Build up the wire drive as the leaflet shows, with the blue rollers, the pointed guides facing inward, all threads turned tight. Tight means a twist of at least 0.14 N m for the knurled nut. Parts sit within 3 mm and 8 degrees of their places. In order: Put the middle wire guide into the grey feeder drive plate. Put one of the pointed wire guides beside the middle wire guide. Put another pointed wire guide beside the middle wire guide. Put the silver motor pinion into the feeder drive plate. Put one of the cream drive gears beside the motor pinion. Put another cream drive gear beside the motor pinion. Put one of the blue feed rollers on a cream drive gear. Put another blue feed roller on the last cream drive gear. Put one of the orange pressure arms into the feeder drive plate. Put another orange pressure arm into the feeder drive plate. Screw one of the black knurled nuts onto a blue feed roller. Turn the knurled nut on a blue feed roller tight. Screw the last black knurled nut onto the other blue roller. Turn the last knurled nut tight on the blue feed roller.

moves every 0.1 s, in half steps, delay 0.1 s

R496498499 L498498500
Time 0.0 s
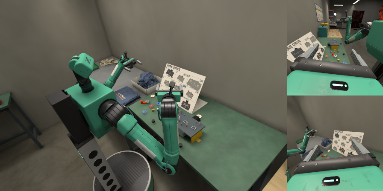C534 R514615439516507599598507484110e498703379 L459632559551507415415516450110e365692593

R496494499 L498496500
R498486500e500488500 L496488499e502488500
R498474500e500478502 L496474499e500476498
R496464499e497466503 L496462499e500464498
R496454499e500456500 L496454499e502456500
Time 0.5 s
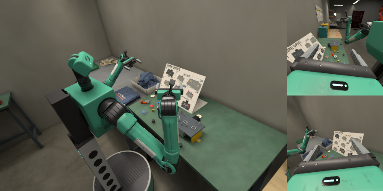C534 R514612439516507599598508484110e498700379 L459628559551507415415516450110e365690594

R496444499e505446495 L498446500e503450503
R498442500e508444493 L498444500e505448503
R498448500e503450497 L498448500e504452501
R496454499e500458502 L496454499e502456500
R496456499e500458502 L496456501e502458500
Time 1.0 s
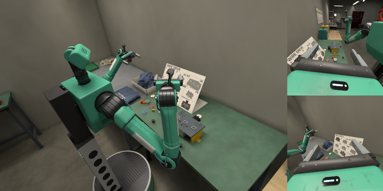C534 R514599439516507599598508484110e499687378 L459615559551507415415516450110e365677594

R496458499e500460502 L496458501e500460500
R498456500e500458500 L498456500e502458500
R496458499e498460502 L498458500e502458498
R496456499e498460502 L496456499e502458498
R496454499e500456500 L496454499e502456500
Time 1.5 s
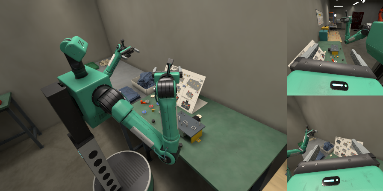C534 R514588439516507599598508484110e499676378 L459604559551507415415516450110e365666594

R498454500e500456498 L496454499e502456500
R498456500e500458500 L498456500e502458500
R496458499e500460502 L498458500e502460498
R496458501e500462502 L496460499e500460498
R496458501e498460502 L496458499e500460500
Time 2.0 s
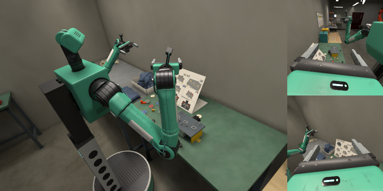C534 R514576439516507599598508484110e499665378 L459592559551507415415516450110e366655594

R496460499e498462502 L496460499e500460498
R496466499e493468505 L496466499e498464498
R496476499e492478507 L496478499e497474495
hold
L498496502
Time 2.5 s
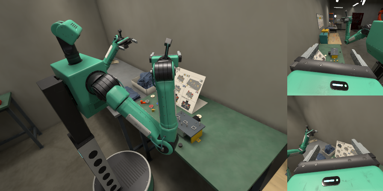C534 R514569439516507599598507484110e498656379 L459585559551507415415516450110e365646593

hold
R498496500 L498496500
hold
hold
B499495499
B497485496
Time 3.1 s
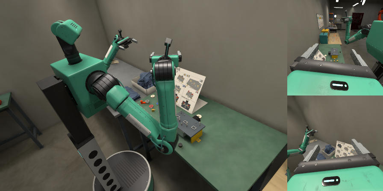C534 R514569439516507599598508484110e498656379 L459585559551507415415516450110e365645593

B495474493
B494464490
B492454488
B490446486
B488440484
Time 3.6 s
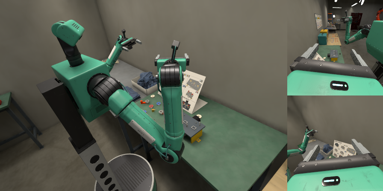C534 R521568423518507598598507481110e504656363 L469585545549507413414516452110e377645581

B488436482
B487433481
B487432481
B487432482
B488434482
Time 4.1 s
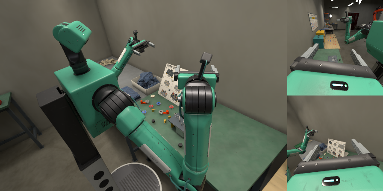C534 R536569384525507597597508475110e515656326 L493585509543507410411516458110e402645552

B488438483
B490445485
B491453487
B493462489
B495471492
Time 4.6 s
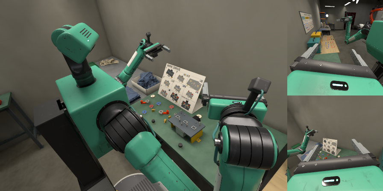C534 R549569348530507595595508469110e524656291 L512584475538507408408516463110e424645524

B497482496
hold
hold
hold
hold
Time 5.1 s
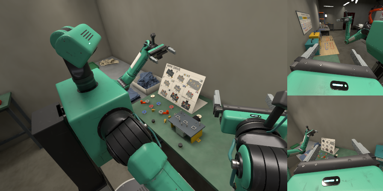C534 R551569339531507595594508468110e526656282 L516585466537507407408516465110e429645516

hold
hold
hold
hold
hold
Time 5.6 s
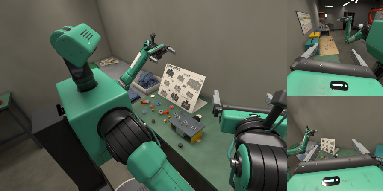C534 R551569338531507595594508468110e526656282 L516585466537507407408516465110e429645516

E510500
E535499
E569497
E600496
E617495
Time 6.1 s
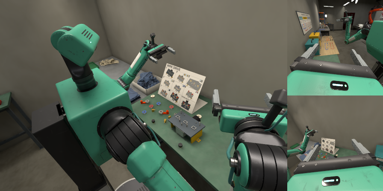C534 R551569339531507595594508468110e526656282 L516585467537507407408516465110e429645516

E615495
E593496
E558498
hold
hold
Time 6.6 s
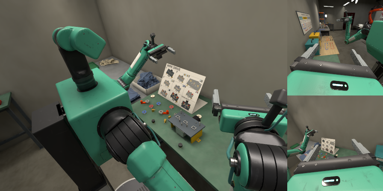C534 R551569339531507595594508468110e526656282 L516585467537507407408516465110e429645516

hold
hold
hold
hold
L496516502503498503460
L495538503507496504460
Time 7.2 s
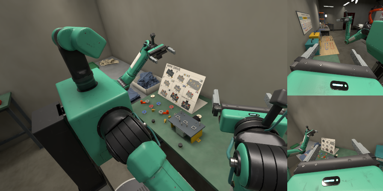C534 R551569339531507595594508468110e526656282 L516585467537507407408516465109e429645516

L492568506513494506460
L492592509518492510460
L491608510521492513470
L491612510522492514500
L491614510522490514500
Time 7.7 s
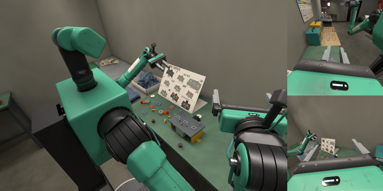C534 R551568339531507595594508468110e526656282 L515604468541521411409514461030e419649516

L493612510522490514500
L492614512521492516500
L492614512521492516500
L491614510521492516500
L491612510522492517500
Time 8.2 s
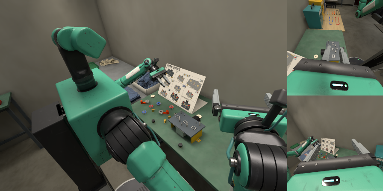C534 R551568339531507595594508468110e526656282 L514637471543545422411509456030e406651516

L492612512522490517500e478510491
L493614510521492516500
L492614509521492516500
L491614510521492516500
L492612512521492516500
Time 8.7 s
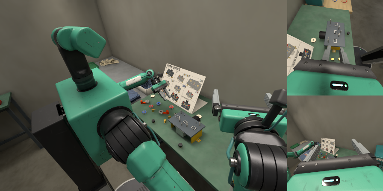C534 R551569339531507595594507468110e525656282 L512667474540564435413504451030e400654514

L492612512521494516500
L493608510519494517500
L492602509518494516500
L493578507515494513500
L495552506510496509500
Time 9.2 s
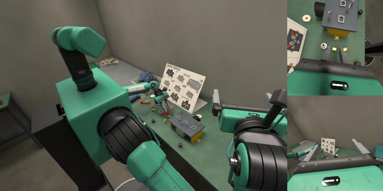C534 R551569339531507595594508468110e525656282 L511693476534578448415501447030e400657512

L497524503
L497508500
hold
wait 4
L496496499
hold
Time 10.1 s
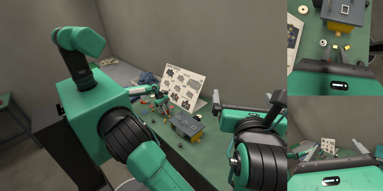C534 R551569339531507595594508468110e525656282 L511700477531582452416500445030e400658511

hold
hold
L501508493501500499500
L504518487
L506526484
L506528487
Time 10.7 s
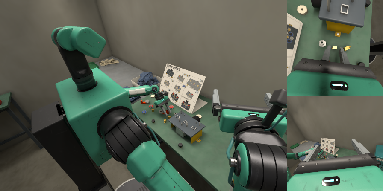C534 R551568339531507595594508468110e525656282 L511701476532582452416500445030e401659510

L504526490
L501520496501500499500
Le502510491
L499502499
hold
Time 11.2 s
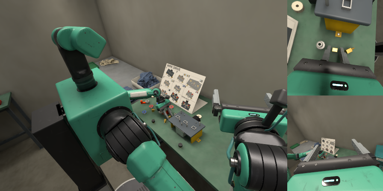C534 R551569339531507595594508468110e525656282 L512708474532582453416501445030e402661507

L497498500
L497498500500500500479
hold
hold
hold
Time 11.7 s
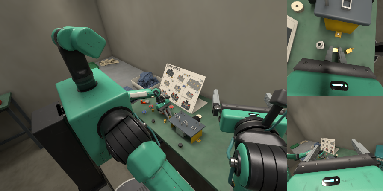C534 R551569339531507595594508468110e526656282 L512708473532582453416501445017e402662507

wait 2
L499482501
L499460499
L503430494500492500500
L506410487499484499500
L512408478499474499500
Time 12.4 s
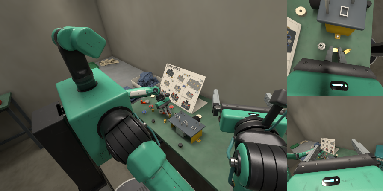C534 R551569339531507595594508468110e525656282 L512703473532582453417501445017e402660509

L514424472500466500500
L517442469500462500500
L518454471500462500500
L517466469499462499500
L517472469499460499500e524530468
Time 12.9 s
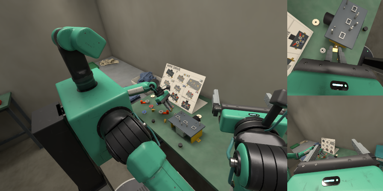C534 R551569339531507595594508468110e525656282 L516683467544582463435501424017e405660509

L517478469500460500500
L517482469500462500500
L517486469500462500500
L517488469500462500500
L517488469500460500500
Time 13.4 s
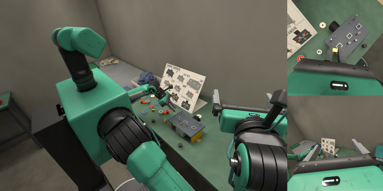C534 R551569339531507595594508468110e526656282 L522677459554582482468500405017e412667500

L517490469500460500500
L517490469501462499500
L517490469501462499500e547514459
L515490471500462500500e556494483
L515490471500462500500e569462522
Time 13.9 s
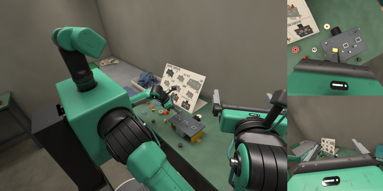C534 R551569339531507595594508468110e526656282 L527675451557582500500501400017e423674488

L515494471500462500500e582438546
L517496472500460500500e589430542
L517498472497460500500e587438519
L515502471497462500500e579452498
L513514474500468500500e565464491
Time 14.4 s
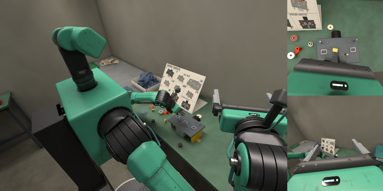C534 R551569339531507595594508468110e526656282 L532674443553582523538501408017e443660495

L509524478500474500500e548474489
L504526490e524486494
L499524499497494500500e506496500
L496514502e499498501
L497504500
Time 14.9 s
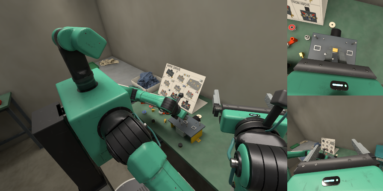C534 R551569339531507595594508468110e526656282 L535680439547582532555501417017e453655493

hold
hold
hold
hold
L496506502
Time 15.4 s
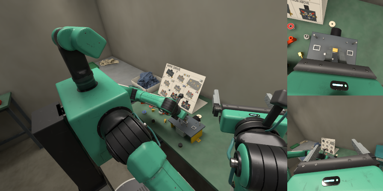C534 R551569339531507595594508468110e525656282 L535680438547582532555500417017e453655493

L497514500e500498503
L499518501501502499500e500496506
L499516501e502494507
L499512501e503492505
L497508500e507488507
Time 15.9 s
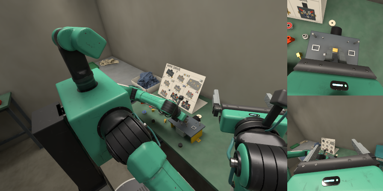C534 R551569339531507595594508468110e526656282 L535684439548582532555500416017e453654494

L497506500e509484508
L497508500e509484508
L499508499e509484508
L499506499e510486507
L497502500e507490504
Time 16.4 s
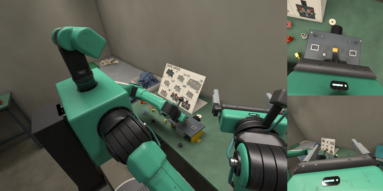C534 R551569339531507595594508468110e526656282 L535687439548582532555501416017e454651497

hold
hold
hold
L499502499499500501510
L499502499499500501506
hold
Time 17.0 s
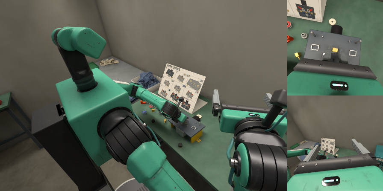C534 R551569339531507595594508468110e526656282 L535687439548582532555501416023e455649497

hold
L496490502e506490505
L496476502e516470512
L495454503e527444524
L492432509500502497500e532420536
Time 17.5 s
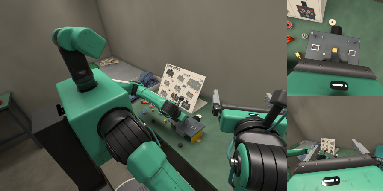C534 R551568339531507595594508468110e526656282 L535684439548582532555501416023e457647498

L475430526501508499515e515402559
L453446552501514499500e475408579
L435476570500518497500e430438585
L427504579501520496500e398470581
L427522579503520497500e385482572
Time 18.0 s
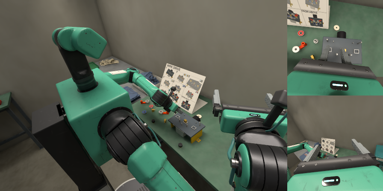C534 R551569339531507595594508468110e526656282 L525673450553581527545500411038e453626515

L431530578503520497500e376484564
L432532576501520496500e370478555
L429532576501520496500e357484546
L428530578501520496500
L428532578501520496500
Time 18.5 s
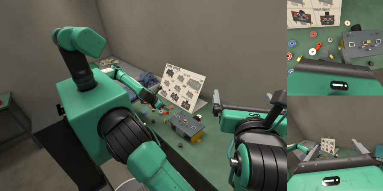C534 R551569339531507595594508468110e526656282 L507680470560578518529500404038e420622530

L431532578501520496500
L431532578501520496500
L431530578501520496500
L429532576501520496500
L435534570501518496500
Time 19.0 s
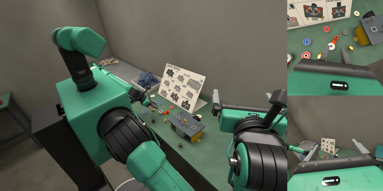C534 R551568339531507595594507468110e526656282 L489689490565576507511500401038e384613533

L441542563500516497500e427480483
L456544546499512499500e450498484
L475540526499508499500e474516487
L491528510
hold
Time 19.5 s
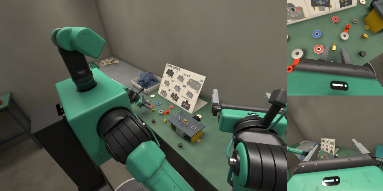C534 R551568339531507595594507468110e526656282 L478700502567574499499500400038e367609529

hold
hold
hold
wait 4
L500500497
hold
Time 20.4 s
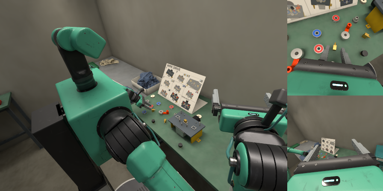C534 R551568339531507595594507468110e526656282 L478700502567574499500500400038e367610529

hold
L499498499
hold
L501502499
L508512500
L514522499e513528498
L516528501500502500500e512536495
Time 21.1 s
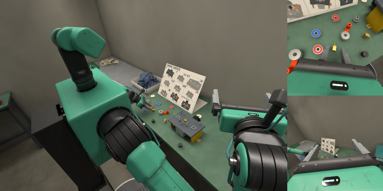C534 R551568339531507595594507468110e526656282 L480702502567574499499500400038e368611529

L511530499e511534494
L507522501e510526495
L503514500e505516497
hold
L499500499
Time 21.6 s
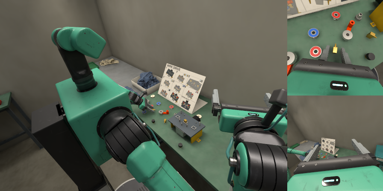C534 R551568339531507595594507468110e526656282 L482708502567574499499500400038e370618528

hold
L499498499500500500469
hold
hold
hold
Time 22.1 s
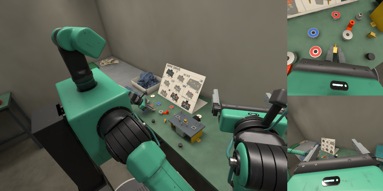C534 R551568339531507595594507468110e526656282 L482708502567574499499499400013e370618528

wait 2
L499484499
L503466494500502500500e490492499
L516448476500512500500
L532440456500522500500
L548442444501530499500
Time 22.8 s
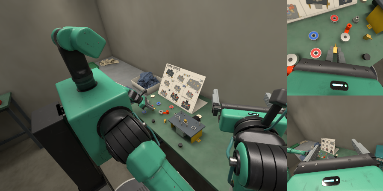C534 R551568339531507595594507468110e525656282 L484703500567574496495499400013e369617528

L553452435500536500500
L554458433500538500500
L556460432500538500500
L554460430500536500500e580492515
L554460430500536500500e587488514
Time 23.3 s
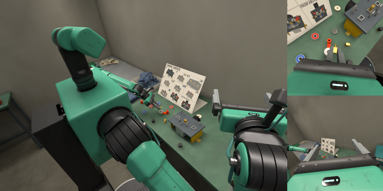C534 R551569339531507595594508468110e525656282 L496691486563574479468500405013e383615532

L553462432500536500500e587486511
L554462433500538500500
L554460433500538500500
L553462432499536499500
L553466432499536499500
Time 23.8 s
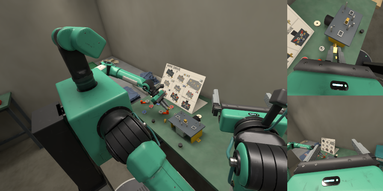C534 R551568339532507595594507468110e525656282 L512681467551575457436500423013e406612535

L550472435500536500500
L542492447500530500500
L529516462499520499500
L513528479499510499500
L503524494
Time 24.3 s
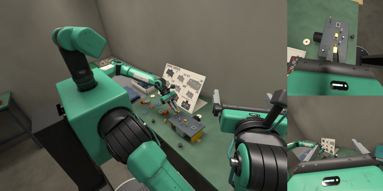C534 R551569339531507595594508468110e526656282 L524677452537574444417499444013e426615531

L496512502501500499500
hold
L497498500
hold
hold
hold
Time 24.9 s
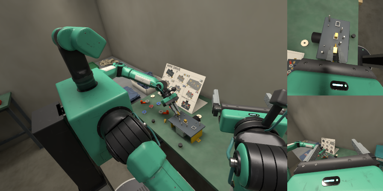C534 R551569339531507595594507468110e525656282 L525681451537574444416500445013e427617530

hold
hold
L496498502
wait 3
L497506500
L497512500499500501500
L496516502
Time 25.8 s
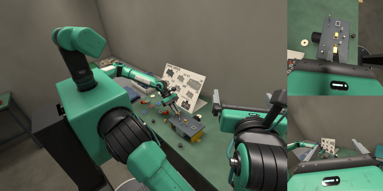C534 R551569339531507595594508468110e526656282 L525681452537574444416500445013e427617530

L497516503501500501500
L497514500
L497510500
L497508500
L497506500e504500498
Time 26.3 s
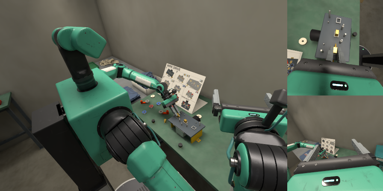C534 R551569339531507595594508468110e526656282 L525685452536575444416499445013e428619529

L497508500e507500498
L497512500
hold
hold
hold
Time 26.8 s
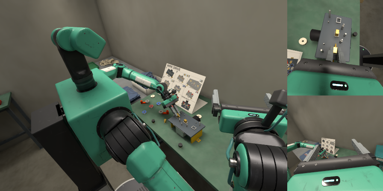C534 R551569339531507595594507468110e526656282 L525686452537574444416500445013e428619529

L497506500
L497500500
L497492500
L497488500
L497488497
hold
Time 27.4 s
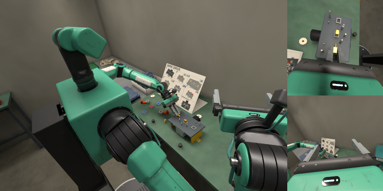C534 R551569339531507595594508468110e526656282 L525685452536575444416499445013e428618530

L497496500
hold
hold
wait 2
L499500499499500499500
L501502499497502500500
